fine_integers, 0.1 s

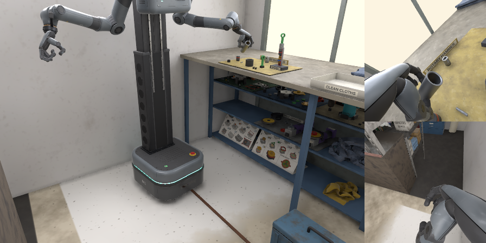R -13 -623 1002, 55 32 -77, -13 -88 -46, 22, tips 17 19 107, 26 73 109, 6 44 75, -13 40 66. L 201 549 948, 1 1 -100, -32 -95 -2, 16, tips 17 -24 108, 26 -67 110, 6 -45 63, -14 -43 56. Base. Camera 1404 -1008 1242, -71 58 -40, 64 77 -2
-1286,-62310,100234,-25935,3647,-7348,2212,1687,1949,10738,2634,7268,10863,560,4354,7509,-1311,4026,6642,20068,54900,94795,-30825,5141,-131,1566,1714,-2355,10793,2574,-6668,10972,560,-4475,6334,-1357,-4288,5617,0,0,0

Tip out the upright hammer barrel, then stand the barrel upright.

-1251,-62185,100258,-25931,3655,-7346,2268,1684,1848,10729,2609,7276,10858,560,4368,7542,-1330,4017,6637,18403,56454,94007,-30387,4062,1927,27,2199,-4602,9851,2378,-4302,9453,560,-4476,6325,-1341,-4244,5654,2,0,-2
